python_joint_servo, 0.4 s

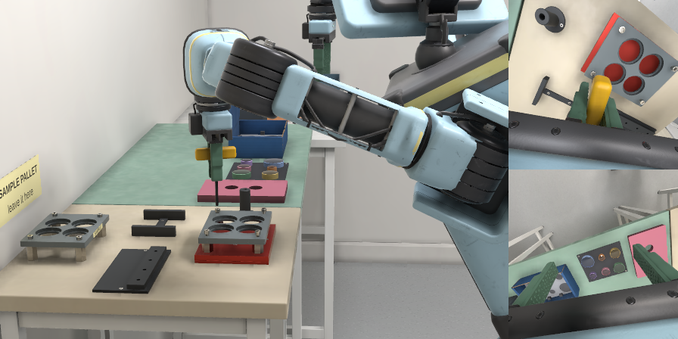R joints 25 120 28 110 126 -99 31, 375 -398 247, 0 0 -100, 0 100 0, 110. L joints 143 16 -103 88 113 -85 93, 513 42 122, 0 0 -100, -42 91 0, 15. Torso joints 384. Base. Camera 127 1398 511, 22 -94 -26, -98 -22 -2
right.servo_j([0.438, 2.089, 0.482, 1.923, 2.202, -1.727, 0.549])
right.gripper.move(0.110)
left.servo_j([2.488, 0.283, -1.797, 1.527, 1.977, -1.489, 1.621])
left.gripper.move(0.015)
torso.move(0.384)
base.move(0.000, 0.000, 0.000)

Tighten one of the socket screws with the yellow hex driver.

left.servo_j([2.564, 0.265, -1.899, 1.529, 2.061, -1.415, 2.418])
left.gripper.move(0.000)
